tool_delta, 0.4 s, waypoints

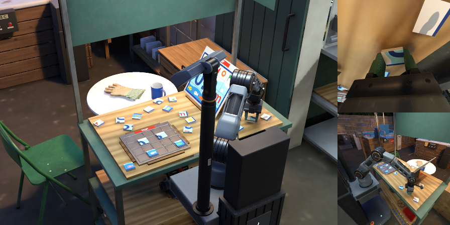R 438 1370 1927, 0 100 0, 96 0 -29, 45. Base. Camera 1419, 0 57 82, 100 1 0

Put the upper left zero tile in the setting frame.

R421393457499500519491 B500500500
